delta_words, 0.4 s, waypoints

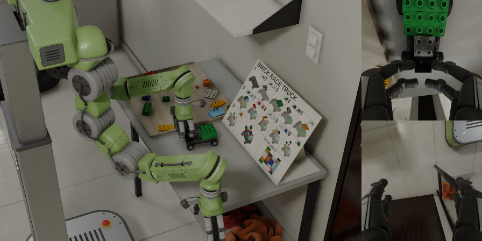R 87 1338 1203, 0 100 0, -28 0 96, 126, tips 18 -74 147, 18 74 147, -18 74 147, -18 -74 147. L 11 1388 1729, 2 100 -2, 27 -3 -96, 26, tips 18 23 130, 18 -19 129, -18 -14 129, -18 14 128. Base. Camera 1439, 0 61 79, 100 0 0

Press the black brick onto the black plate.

R right 1 tipaway 0 L left 2 down 7 tipleft 1 close 15t500497499i500503500m500500500r500501500 B500500500
